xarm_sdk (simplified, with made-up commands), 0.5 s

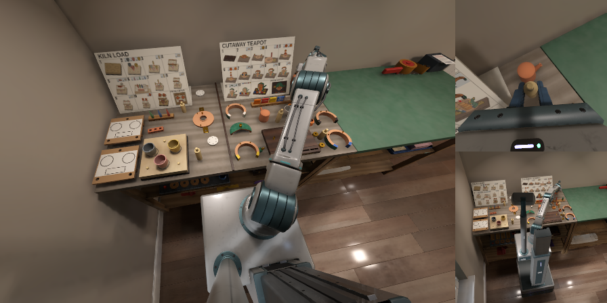R 777 -454 938, 60 -29 -75, -44 -90 0, 25. Base. Camera -9 138 1493, 51 -9 -86, -17 -99 0
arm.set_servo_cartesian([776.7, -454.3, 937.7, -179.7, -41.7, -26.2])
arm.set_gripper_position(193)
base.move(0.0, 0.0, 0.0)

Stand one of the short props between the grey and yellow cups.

arm.set_servo_cartesian([735.7, -337.5, 979.0, -179.5, -42.0, -8.5])
arm.set_gripper_position(123)
